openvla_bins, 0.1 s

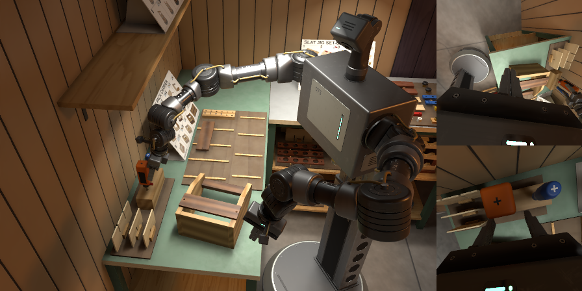R -267 106 1551, -29 70 65, 13 -65 75, 62. L 108 272 1150, -25 63 73, -85 -51 15, 0. Base. Camera 1264, -3 -76 -65

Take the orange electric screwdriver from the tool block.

125 129 129 128 128 128 144 128 128 128 128 128 128 12 128 128 128
